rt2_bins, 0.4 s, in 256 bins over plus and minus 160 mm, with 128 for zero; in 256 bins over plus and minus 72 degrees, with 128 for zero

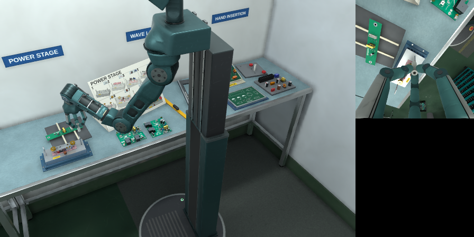R 435 -311 175, 0 0 -100, -9 100 0, 8, tips 0 -13 152, 11 6 153, -11 6 152. Base. Camera 404 966 1145, -29 -73 -62, -93 37 -1

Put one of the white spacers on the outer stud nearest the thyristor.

0 133 131 116 128 128 128 255 128 128 128 128 128 128 128 128 128 128 128 128
